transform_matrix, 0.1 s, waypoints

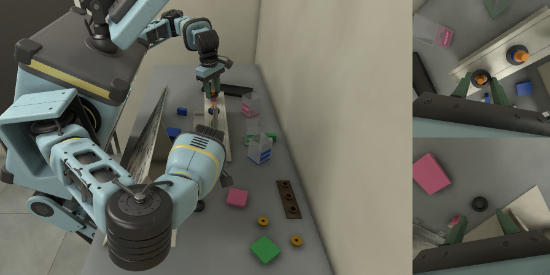R 359 -196 61, -15 9 -98, -50 -87 0, 64. L 414 259 142, 11 1 -99, -70 -71 -9, 43. Base. Camera 389 -760 690, 0 80 -60, 100 0 0
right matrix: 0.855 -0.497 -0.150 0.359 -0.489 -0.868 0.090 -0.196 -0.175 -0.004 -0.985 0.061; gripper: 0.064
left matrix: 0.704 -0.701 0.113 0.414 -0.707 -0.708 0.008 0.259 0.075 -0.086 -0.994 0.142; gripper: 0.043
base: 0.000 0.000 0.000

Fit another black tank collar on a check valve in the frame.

right matrix: 0.862 -0.485 -0.145 0.359 -0.478 -0.874 0.086 -0.196 -0.168 -0.005 -0.986 0.061
left matrix: 0.706 -0.704 0.078 0.417 -0.706 -0.708 0.001 0.259 0.055 -0.056 -0.997 0.139; gripper: 0.033
